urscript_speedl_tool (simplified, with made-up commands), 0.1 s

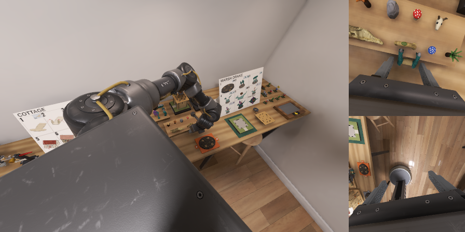R 535 310 4, 0 100 0, 64 0 -77, 110. L 149 734 432, -13 95 28, 92 1 38, 68. Base. Head 50 53. Camera 758, 0 80 61, 100 0 0

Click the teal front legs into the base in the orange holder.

right: speedl(in_tool([0.000, 0.000, 0.000, 0.00, 0.00, 0.00]), a=5)
right: rq_move(0)
left: speedl(in_tool([-0.007, -0.002, 0.019, 0.00, 0.00, 0.00]), a=5)
left: rq_move(98)
set_base([0.000, 0.000, 0.00])
set_head([0.00, 0.00])
